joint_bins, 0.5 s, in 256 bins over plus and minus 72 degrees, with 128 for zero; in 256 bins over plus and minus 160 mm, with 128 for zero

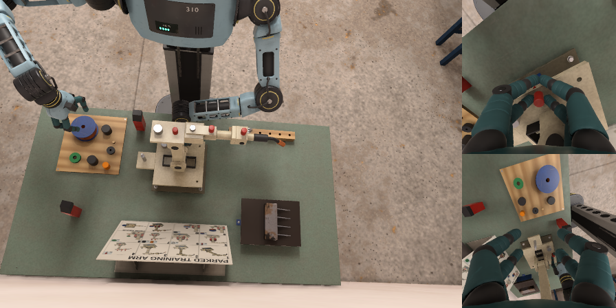R joints 74 87 -81 123 -86 84 49, 362 -325 334, -7 13 -99, -97 23 10, 54, tips 19 -35 131, 19 35 131, -19 35 131, -19 -35 131. L joints 40 19 -92 96 -142 79 144, 304 11 84, 3 1 -100, 49 87 3, 0, tips 18 7 130, 19 -7 130, -19 -15 131, -19 15 131. Torso joints 829. Base. Camera 797 96 1325, -33 9 -94, -5 99 11

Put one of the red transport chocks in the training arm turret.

126 105 122 120 136 142 79 123 128 128 128 128 128 128 128 128 128 128 128 128 129 129 129 132 129 131 129 66 128 140 129 128 116 129 128 120 129 128 136 129 129 128 128 128
